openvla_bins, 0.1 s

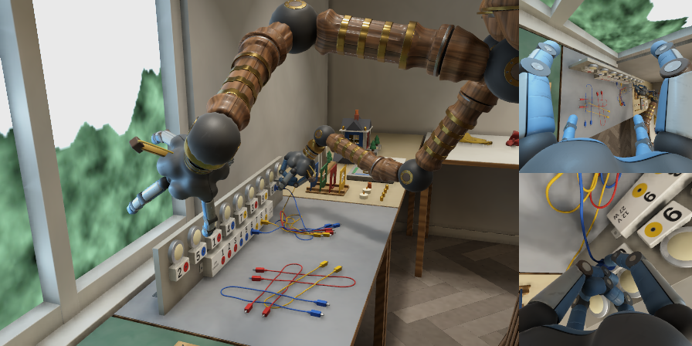R 91 53 1994, -56 69 45, -74 -67 10, 0, tips 0 18 151, 13 -3 176, 0 -25 110, -13 -3 176. L -160 23 1006, -32 27 91, -49 -87 8, 195, tips 0 110 179, 110 0 179, 0 -110 179, -110 0 179. Base. Camera 747, -3 -96 -29

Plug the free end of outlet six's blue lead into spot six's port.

128 128 128 128 128 128 0 128 128 128 128 128 128 128 128 128 128 128 128 128 128 128 128 128 128 255 128 128 128 128 128 128 128 128 128 128 128 128 128 128 128
